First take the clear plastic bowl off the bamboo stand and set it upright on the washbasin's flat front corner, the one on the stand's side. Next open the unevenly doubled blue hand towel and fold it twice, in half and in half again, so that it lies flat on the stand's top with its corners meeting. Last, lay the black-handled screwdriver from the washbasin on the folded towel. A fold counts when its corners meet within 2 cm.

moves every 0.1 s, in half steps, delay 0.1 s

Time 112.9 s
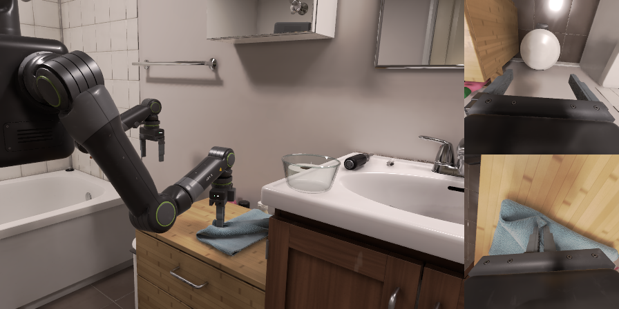C512 R493612506500600500519500598007e453579448 L416583607500600500423500564110e366554560

R504470495508490493500
R505466494510490490500
R505470494510490490500
R502480497505494494500
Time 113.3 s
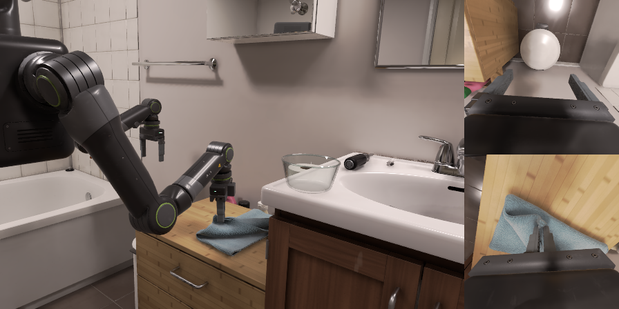C512 R494606505506600506512494599007e453579445 L416583607500600500423500564110e366554560

hold
hold
hold
hold
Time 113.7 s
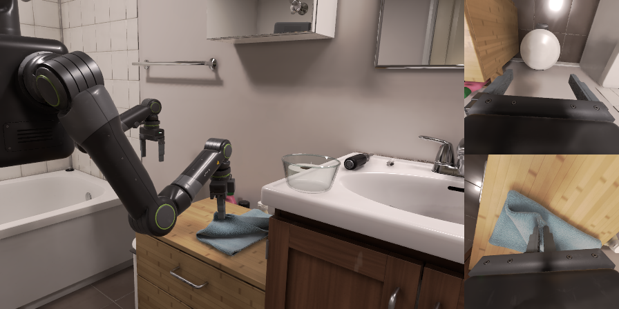C512 R494604505507599507510492599007e453579445 L416583607500600500423500564110e366554560

hold
hold
R499500502
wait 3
R504488488505486494500
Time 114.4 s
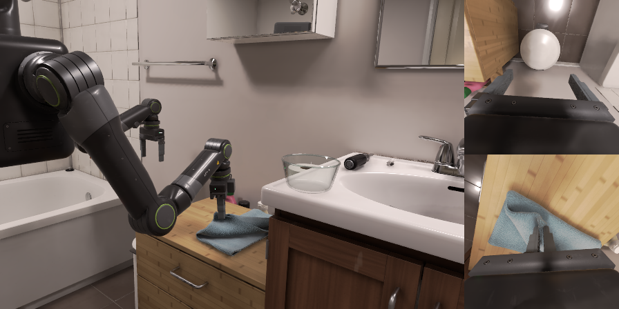C512 R494604505507599507510492599007e453579446 L416583607500600500423500564110e366554560

R508480476509472489500
R511478470506466489500
R512476469500466490500
R512482469499466489500
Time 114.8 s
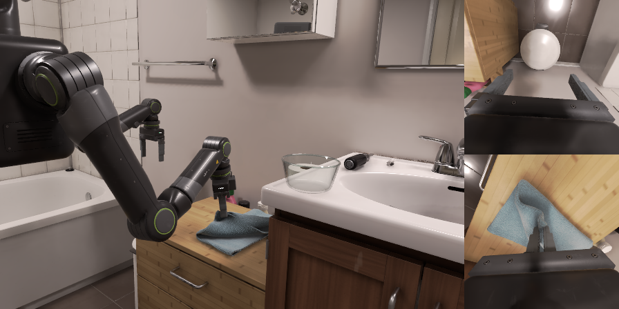C512 R496600500513598513486489598007e455580438 L416583607500600500423500564110e366554560

R512488469496464489500
R511496466492464494500
R510502465490464500500
R510510465489464501500
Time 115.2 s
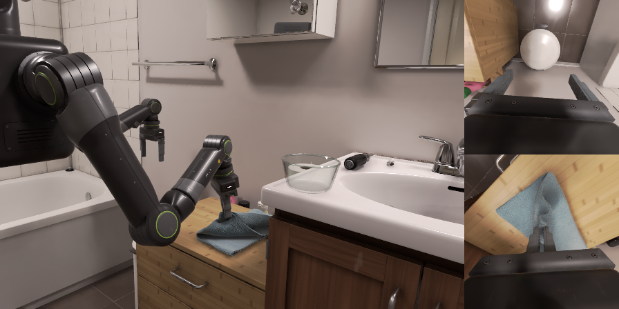C512 R499599493514598512460495591007e458579430 L416583607500600500423500564110e366554560

R510516465489464501500
R507518465489464501500
R507520465489464504500
R507528465489466507500
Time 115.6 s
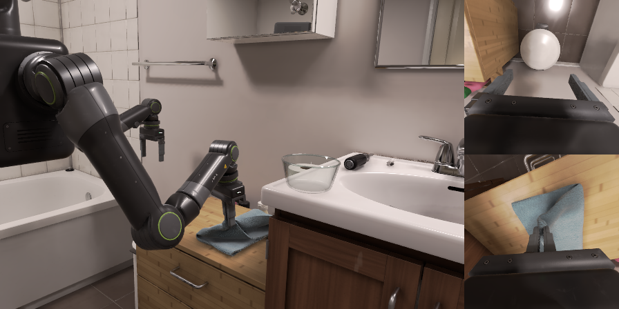C512 R501603485509599506436501577007e461578424 L416583607500600500423500564110e366554560

R506534466490468510500
R506536469490474510500
R504532475493480509500
R501518486
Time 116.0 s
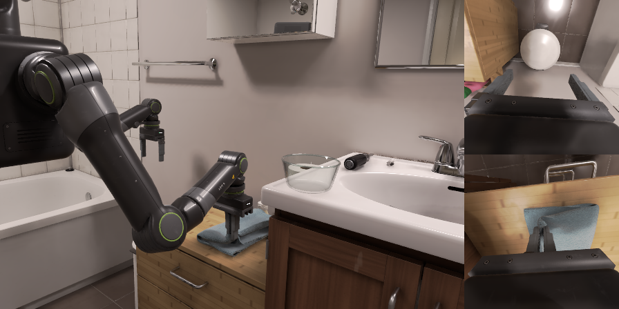C512 R502611479500600501422500563007e462577420 L417583607500600500423500564110e366554560

hold
R498498499
hold
hold
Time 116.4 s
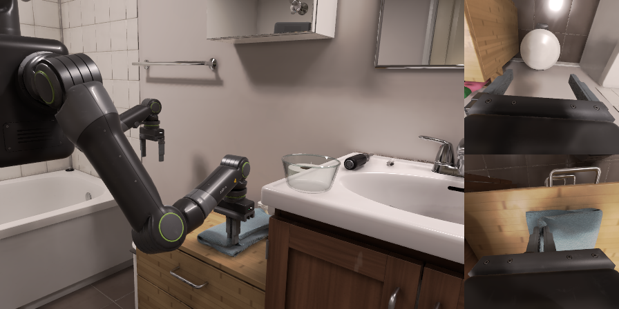C512 R502612478500600500422500562007e462577420 L417583607500600500423500564110e366554560

hold
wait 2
R502498504
R505498506
R504498508
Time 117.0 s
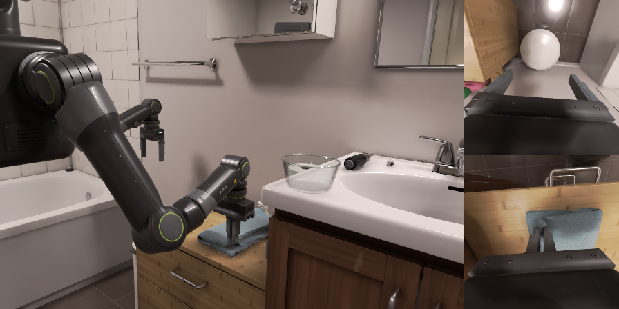C512 R503612479500600500422500562007e463577421 L417583607500600500423500564110e366554560

R504498508
hold
hold
hold
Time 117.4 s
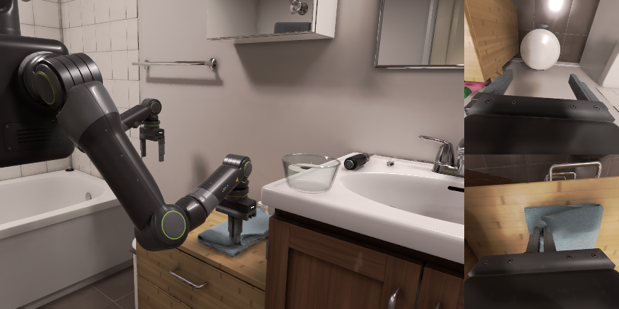C512 R504612480500600500422500562007e463577422 L417583607500600500423500564110e366554560

R498500493
R499500489500498500519
R500500490
hold
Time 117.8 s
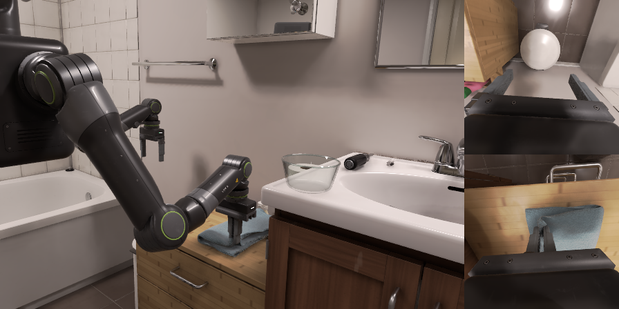C512 R504612479500600500421500561007e463577420 L417583607500600500423500564110e366554560

R498498499
hold
hold
R498494499
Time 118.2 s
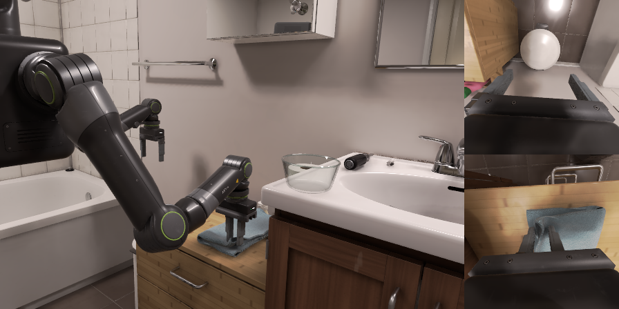C512 R504612478500600500421500561026e463577420 L417583607500600500423500564110e366554560

R498478499
R498458499501500496506
R502432497509502489500
R507412491515502484516
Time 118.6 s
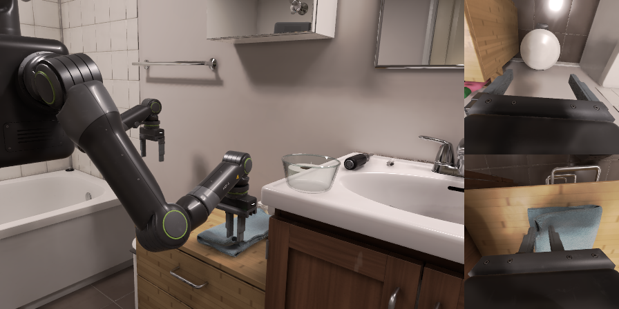C512 R504606478502600501421501561026e466575418 L417583607500600500423500564110e366554560

R514404485515502487500
R516402482513502493518
R519402482515502494500
R516410482517502491504
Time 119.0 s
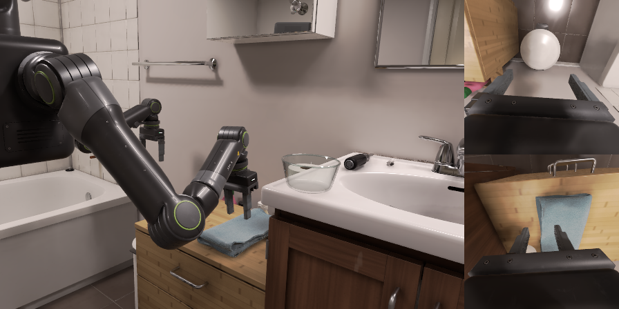C512 R507585475512599513422501563052e478562406 L417583607500600500423500564110e366554560

R512430484513502490500
R507452491508502493500
R502474497505500496500
hold
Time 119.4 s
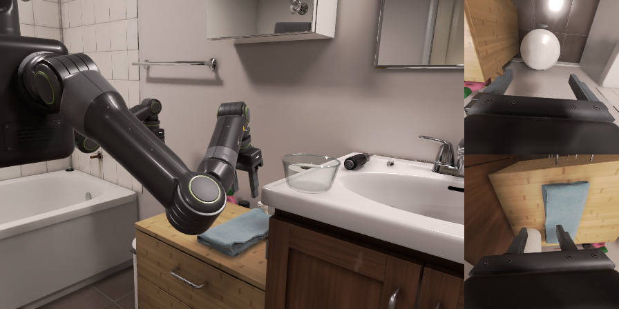C512 R510572472518596521423500564056e484552398 L417583607500600500423500564110e366554560

R498498499500500500500
hold
R498494499
R505480496502500497500
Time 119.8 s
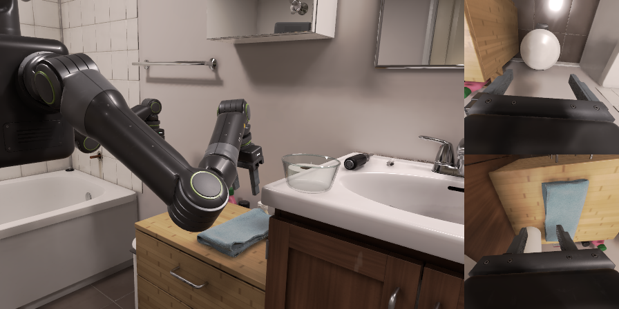C512 R510571472518596521423500564056e484551397 L417583607500600500423500564110e366554560

R515462494506500495500
R525440491512500491500
R534422489514500488500
R544416486515500487500
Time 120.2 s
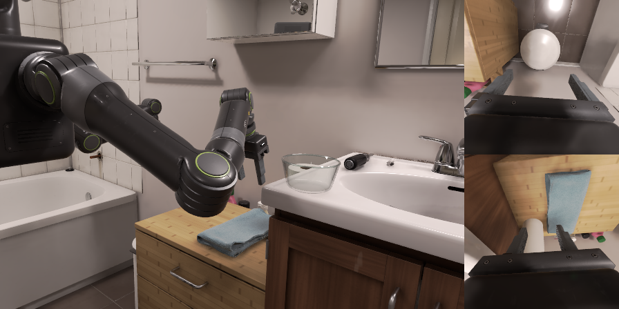C512 R516559471524593528423500564056e490536389 L417583607500600500423500564110e366554560

R555416485517500485500
R568424484514500485500
R575434485510500487500
R582444485507500488500
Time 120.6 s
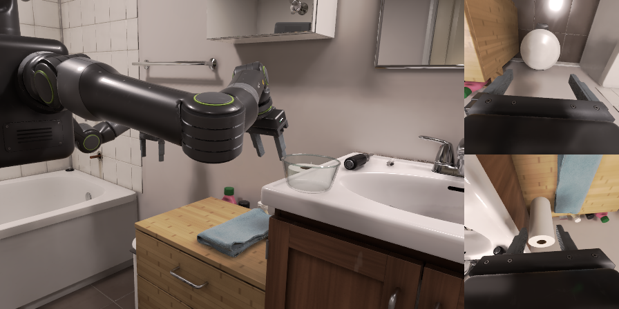C512 R531543467533587537423501564056e492513379 L416583607500600500423500564110e366554560

R587452486506502489500
R591460490506502489500
R595470495506502489500
R596484501503502492500
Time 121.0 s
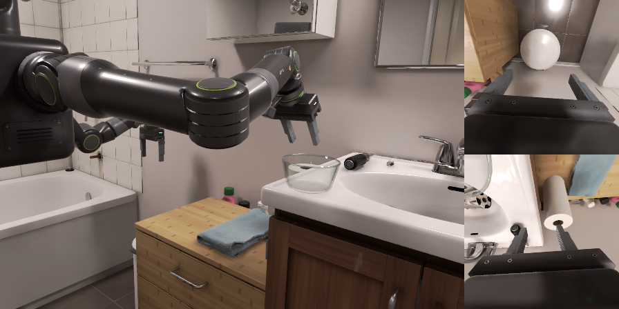C512 R551534465539583540424504565056e494513384 L417583607500600500423500564110e366554560

R595496508
R590506514
R579512519
R559512515
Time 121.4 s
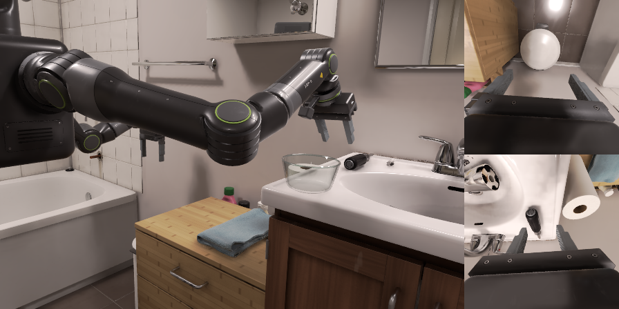C512 R572535468540582541424504565056e500522401 L417583607500600500423500564110e366554560

R538508509
R518502504
hold
hold
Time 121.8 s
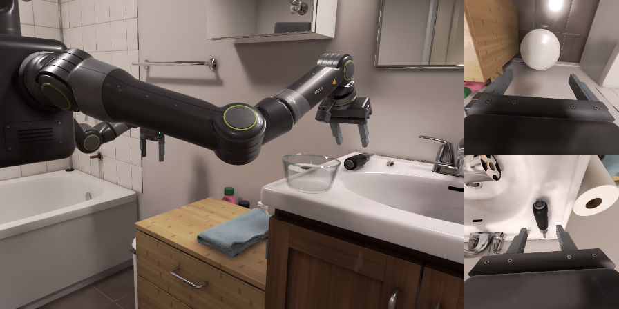C512 R578537469540582541424505565056e501523408 L417583607500600500423500564110e366554560

hold
hold
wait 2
R494496501
hold
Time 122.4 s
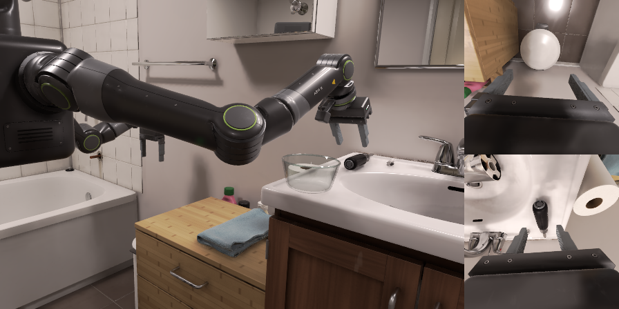C512 R577537469541582540425505565056e501523407 L417583607500600500423500564110e366554560

hold
hold
R504510505
R510524510
R516536518
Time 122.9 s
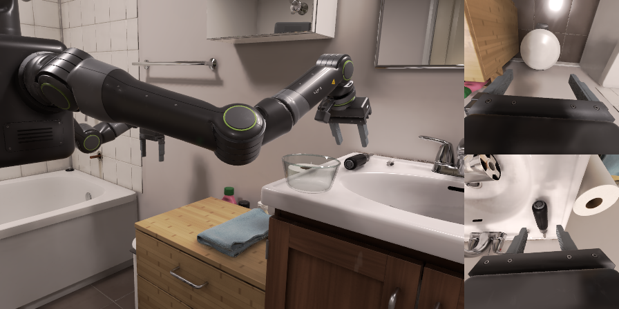C512 R578538470541582540425505565056e501524410 L417583607500600500423500564110e366554560

R521540522500498500500
R518542522
R515536519
R513530515
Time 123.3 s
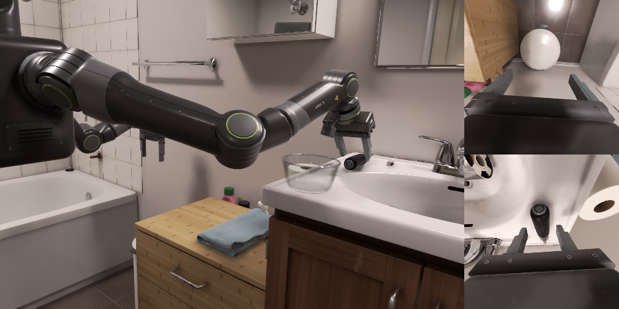C512 R583548475540582541424505565056e502528417 L417583607500600500423500564110e366554560

R509522512
R502510507
hold
R498498499501500498460
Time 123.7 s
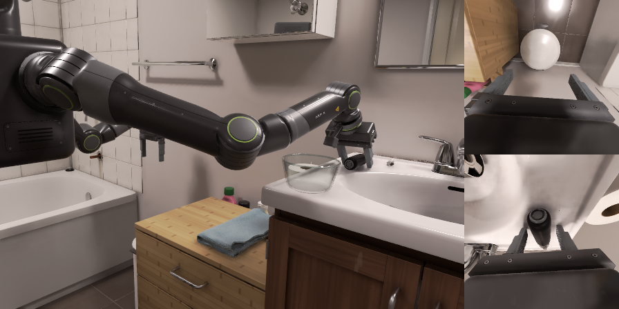C512 R585552477540582541424505565056e502528420 L417583607500600500423500564110e366554560

R498498499500500500460
R497498498500502500460
R496498499500502500460
R497498498498500499464
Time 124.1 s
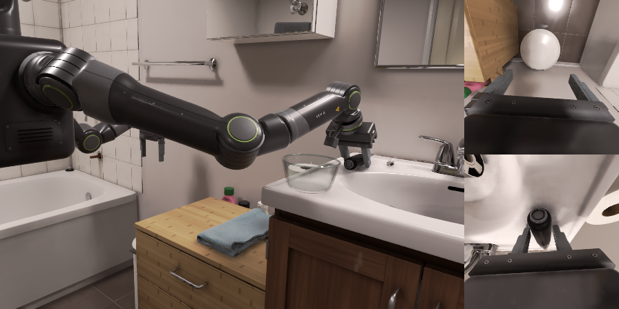C512 R585552477540582541424504565033e502529420 L417583607500600500423500564110e366554560

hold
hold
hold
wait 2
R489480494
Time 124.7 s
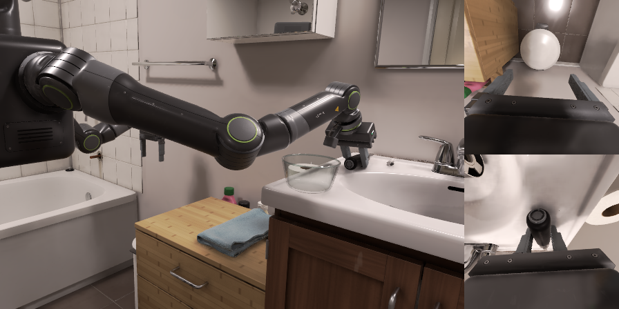C512 R585552477540582541424505565032e502529420 L417583607500600500423500564110e366554560

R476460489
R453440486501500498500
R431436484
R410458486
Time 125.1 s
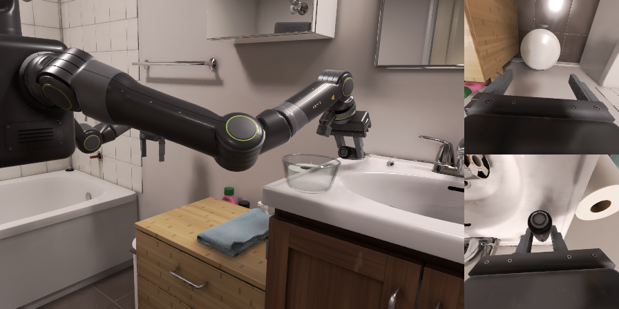C512 R576542474541582541424506565033e501527410 L417583607500600500423500564110e366554560

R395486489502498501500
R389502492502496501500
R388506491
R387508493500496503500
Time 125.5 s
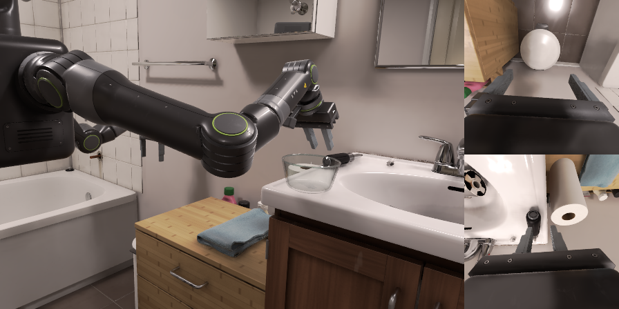C512 R553541472541581541424506564029e496524391 L417583607500600500423500564110e366554560

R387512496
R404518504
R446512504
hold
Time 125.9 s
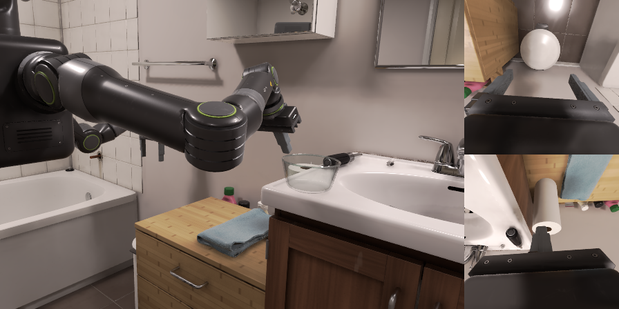C512 R535544472540582542423505563000e492520383 L416583607500600500423500564110e366554560

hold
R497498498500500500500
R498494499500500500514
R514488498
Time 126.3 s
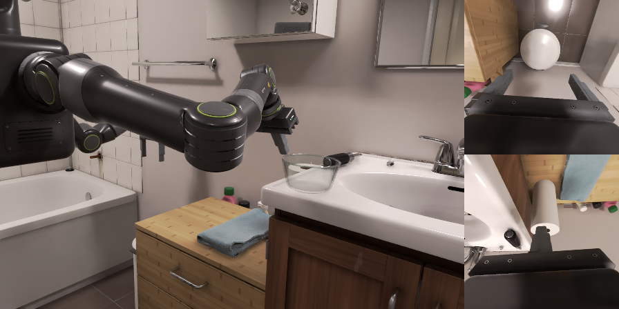C512 R535544472539582542423505563000e492520382 L417583607500600500423500564110e366554560

R536482500500500500540
R561472499501500498540
R581468500501502498536
R590476499498512499500
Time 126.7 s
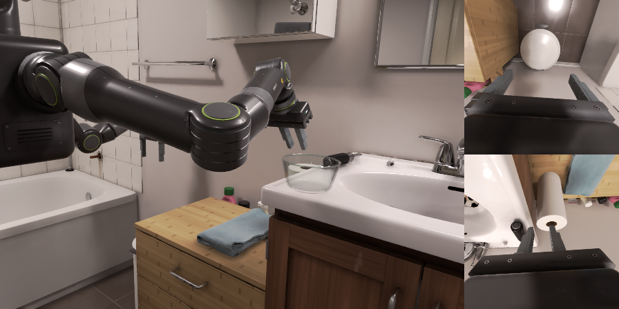C512 R548539472540582542423505564043e495521389 L417583607500600500423500564110e366554560

R590488499498520499510
R571496500500520500500
R548498497501516498500
R522498497
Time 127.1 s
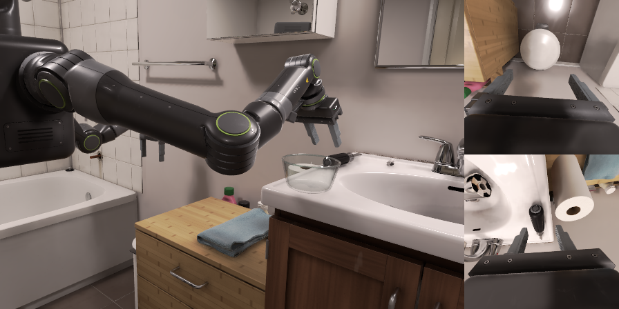C512 R564538472544582536432504573053e499526401 L417583607500600500423500564110e366554560

hold
hold
hold
R504508505
R511518511500502500500
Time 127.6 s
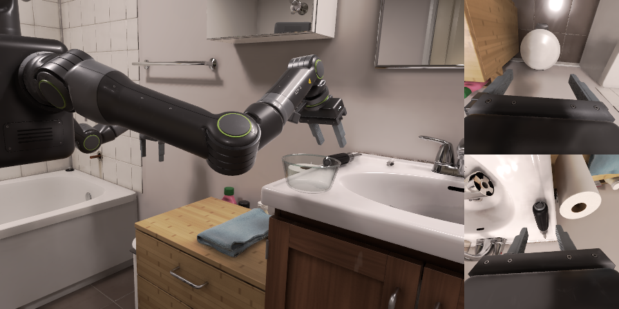C512 R565538472545582536433505574053e499527402 L417583607500600500423500564110e366554560

R519530518
R521536522
R521538519
R518534516
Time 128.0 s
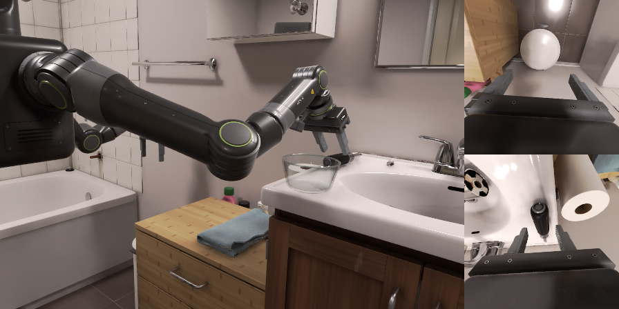C512 R570545476545582536433505574053e499532410 L417583607500600500423500564110e366554560

R514528511
R511520509
R505510506
hold
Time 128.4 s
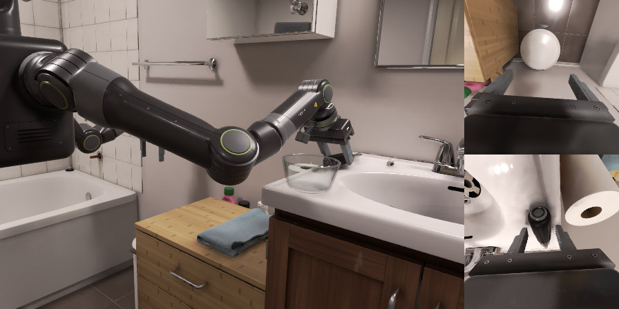C512 R573551478545582536433505574053e499534413 L416583607500600500423500564110e366554560

R500508503498502499500
R502508501498502499460
R502508501500502500460
R500508503500502500460
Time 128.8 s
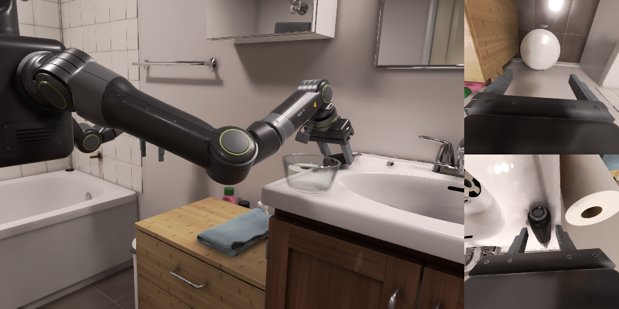C512 R573551478546582535433505574053e499534414 L416583607500600500423500564110e366554560

hold
hold
R505506496498502499462
hold
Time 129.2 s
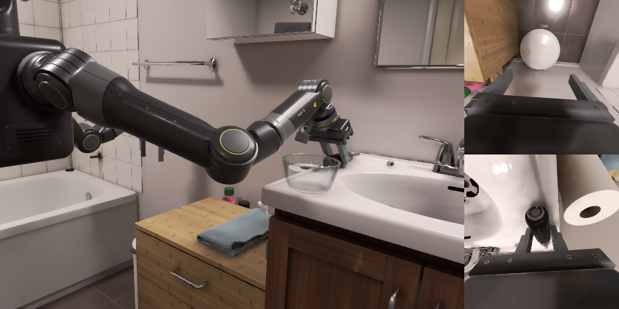C512 R573551479545582536433504574033e499534414 L416583607500600500423500564110e366554560

R501506498 L498498499
hold
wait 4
R495488496
R488468493
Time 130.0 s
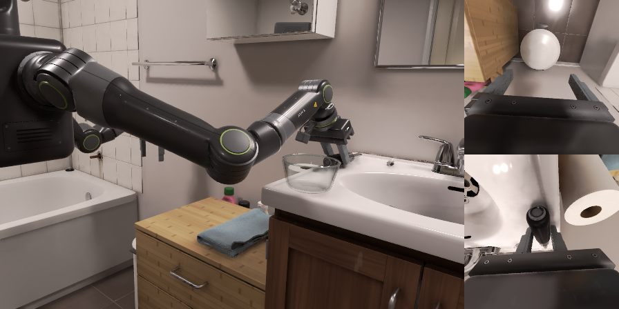C512 R573551479545582536433505574032e499534414 L416583607500600500423500564110e366554560

R470442489501500498500
R446430488501496498500
R420452489500494500500
R402482492500490500500
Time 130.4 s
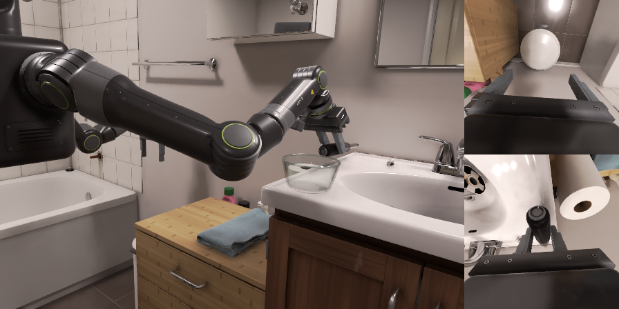C512 R566540477546582536433505574032e499529406 L416583607500600500423500564110e366554560

R397500493500490500500
R395504495500490500500
R394510499500488500500
R396518503500488500500 L498500499
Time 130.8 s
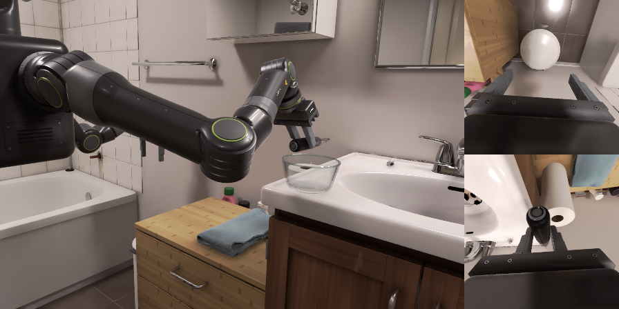C512 R544540476543581539428506569032e495527392 L416583607500600500423500564110e366554560

R403532511502490501500
R410546518502492501500
R424560527
R437570535
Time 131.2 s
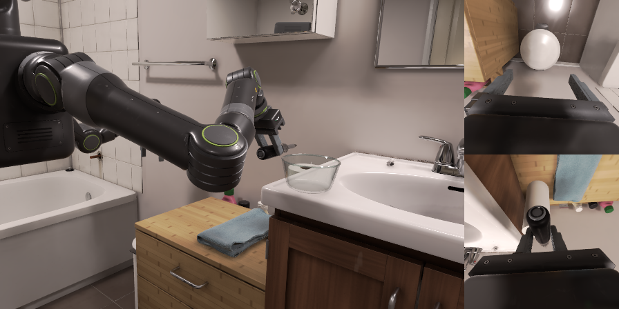C512 R524549479541581542423506564032e490538392 L417583607500600500423500564110e366554560

R449578539
R458582541
R464582540
R465582541
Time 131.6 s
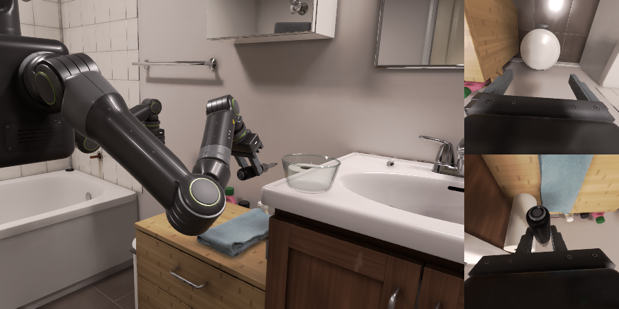C512 R514567488540581542423505564032e476564407 L417583607500600500423500564110e366554560

R467584543
R468584541
R474588533
R482590526
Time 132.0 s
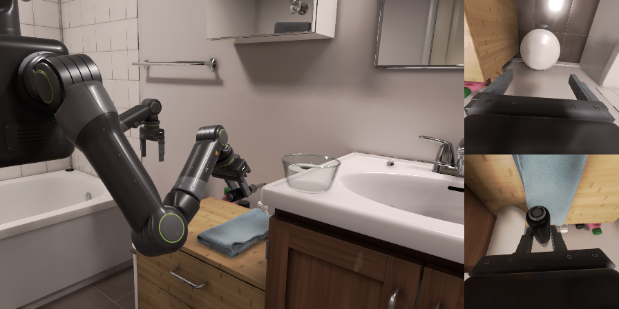C512 R507586497540582542423505564032e456580419 L417583607500600500423500564110e366554560

R492590517
R501582508
R504562505
R502544501
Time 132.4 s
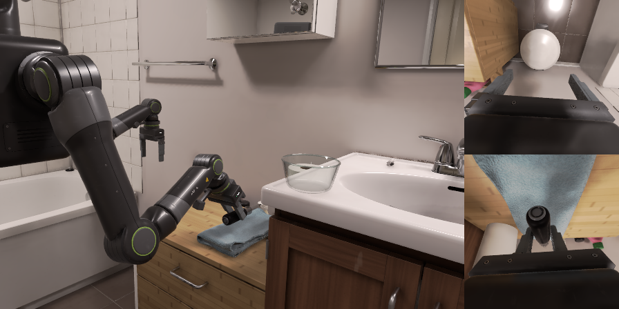C512 R507605501540582542423505564032e445585421 L416583607500600500423500564110e366554560

R500530500500500500500
R500520497500500500521
R500510497
hold
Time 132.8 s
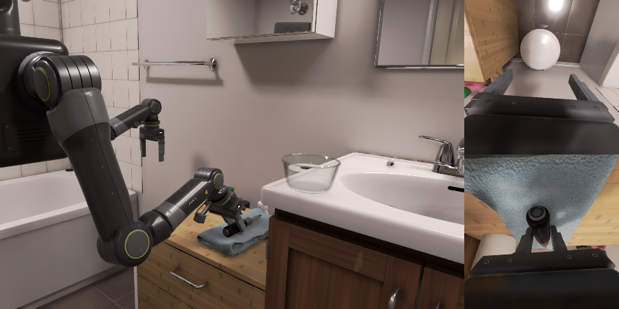C512 R507612501540582542423505564032e443585421 L416583607500600500423500564110e366554560

R498500499
hold
hold
hold
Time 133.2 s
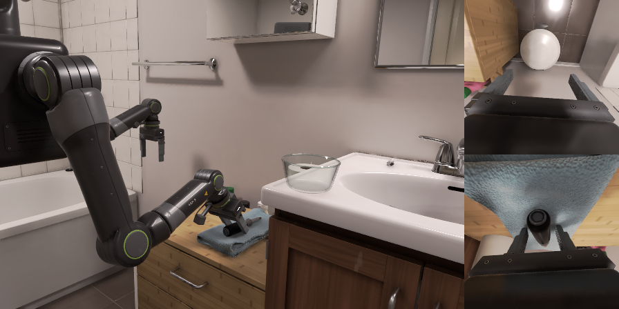C512 R507612501540582542423505564053e443585421 L416583607500600500423500564110e366554560

hold
hold
hold
R501498498
